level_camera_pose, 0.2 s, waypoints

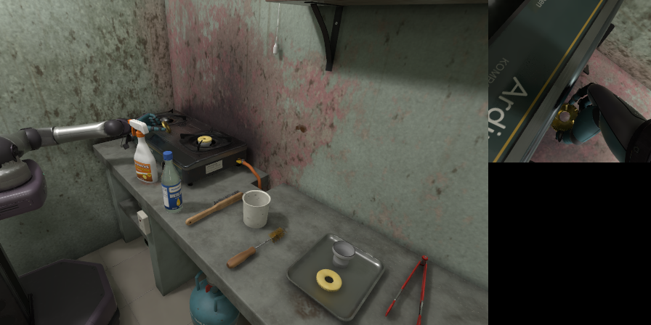R -384 478 1266, 99 11 13, -13 0 99, 41, tips 16 6 125, 15 79 125, 6 45 63, -10 43 56, -22 41 51. Base. Camera 636, 1 47 88, 100 -3 0
R404619567599511513487500599041t500500500i500500500m500500500r500500500l500500500 B500500500

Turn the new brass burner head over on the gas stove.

R404620566599510513487500599026t500519499i502483497
